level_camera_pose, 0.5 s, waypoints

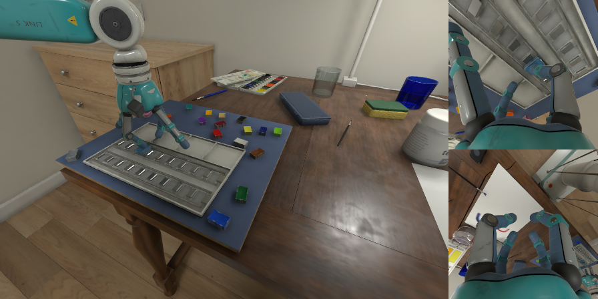R 362 57 9, 0 100 1, -87 -1 49, 34, tips 0 -24 123, 24 0 123, 0 24 123, -24 0 123. L -163 234 357, 0 100 -1, -44 -1 -90, 33, tips 0 22 121, 96 0 109, 0 -24 123, -94 0 110. Base. Head 29 37. Camera 267, 0 59 80, 100 0 0
R591514252500600501413499549034t500500500i500500500m500500500r500500500 L459558339500600499456499410033t500500500i500500500m500500500r500500500 B500500500 E500500

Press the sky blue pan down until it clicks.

R591514253500600500413500549034 L460553342501600500455500411036t500502503r497500497 E501500
